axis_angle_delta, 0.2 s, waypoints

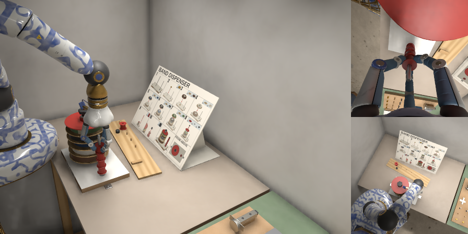R 315 -228 135, -4 1 -100, 97 -26 -4, 20, tips 0 -18 147, 17 9 146, -14 8 146. Base. Camera 64 -1043 676, 49 74 -46, 84 -54 4

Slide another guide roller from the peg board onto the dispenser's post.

position: 0.0 0.0 0.2; rotation: -0.44 -0.89 0.13 0.2; gripper: 2.1; thumb: 0.0 -0.1 0.0; index: 0.1 0.0 0.0; middle: -0.1 0.0 0.0
